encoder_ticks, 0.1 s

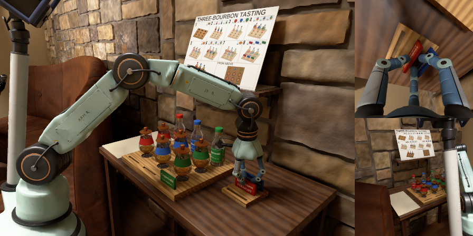R joints 38 32 73 11 62 -39, 476 -356 58, 9 -1 -100, 99 -6 9, 23, tips 0 -18 147, 17 10 146, -18 11 146. Torso joints 157. Base. Camera -148 -772 486, 60 75 -29, 78 -63 -1
2482,2409,2877,2174,2758,1609,23,0,-18,147,17,10,146,-18,11,146,157,0,0,2048

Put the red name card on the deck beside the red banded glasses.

2481,2414,2886,2175,2745,1607,15,0,-12,147,14,8,146,-14,9,146,157,0,0,2048
